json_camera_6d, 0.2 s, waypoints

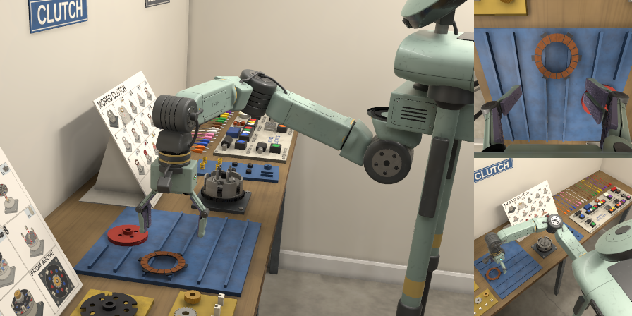R -131 147 1205, -5 94 33, -98 -10 14, 106. Base. Camera 1426, 6 -94 -32
{"arm": {"position": [-0.131, 0.147, 1.205], "rotation": [-0.166, 0.315, -0.934, -0.985, -0.103, 0.140], "gripper": 0.106}, "base": [0.000, 0.000, 0.000]}

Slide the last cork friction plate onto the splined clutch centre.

{"arm": {"position": [-0.143, 0.165, 1.177], "rotation": [-0.166, 0.309, -0.936, -0.984, -0.110, 0.139], "gripper": 0.106}, "base": [0.000, 0.000, 0.000]}
